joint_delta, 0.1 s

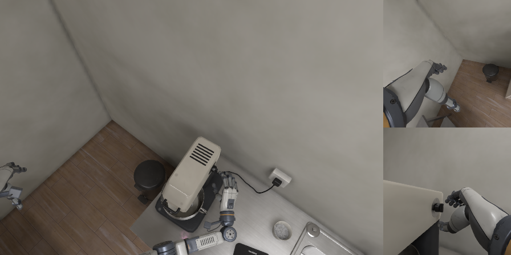R joints 14 44 91 39 86 -75 -67, 335 -670 1195, 92 9 -38, 36 -54 76, 56, tips 15 12 124, 21 82 126, 4 82 125, -12 83 122, -27 85 109. L joints 144 17 -91 89 106 -94 73, 384 -13 1500, 0 0 -100, -100 0 0, 96, tips 15 12 123, 21 -106 124, 4 -106 125, -13 -107 122, -28 -104 102. Torso joints 805. Camera 29 -462 2289, 47 -13 -87, -26 -97 1

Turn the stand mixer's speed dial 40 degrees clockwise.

R504503497495499502498497t500503500i500497500m500497500r500497500l500496500
